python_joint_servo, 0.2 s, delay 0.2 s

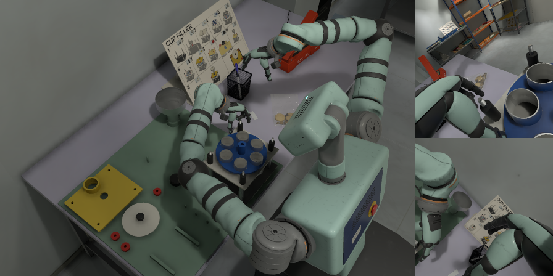R joints 151 93 -105 123 -111 90 -147, 475 -240 1096, 0 0 -100, 100 0 0, 81, tips 13 -10 103, 18 89 104, 3 90 105. L joints 99 13 -59 61 138 -93 -8, 471 -155 908, -25 6 -97, 26 97 -1, 46, tips 12 1 105, 13 -80 105, 5 -37 62. Torso joints 149. Base. Camera -29 643 1993, 40 -49 -78, -78 -62 -1
right.servo_j([2.629, 1.616, -1.824, 2.145, -1.943, 1.567, -2.562])
right.gripper.move(0.081)
right.move_thumb(0.013, -0.010, 0.103)
right.move_index(0.018, 0.089, 0.104)
right.move_middle(0.003, 0.090, 0.105)
left.servo_j([1.729, 0.232, -1.037, 1.062, 2.411, -1.617, -0.142])
left.gripper.move(0.046)
left.move_thumb(0.012, 0.001, 0.105)
left.move_index(0.013, -0.080, 0.105)
left.move_middle(0.005, -0.037, 0.062)
torso.move(0.149)
base.move(0.000, 0.000, 0.000)

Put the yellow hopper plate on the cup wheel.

left.servo_j([1.769, 0.257, -1.020, 1.070, 2.453, -1.652, -0.100])
left.gripper.move(0.047)
left.move_thumb(0.013, 0.001, 0.105)
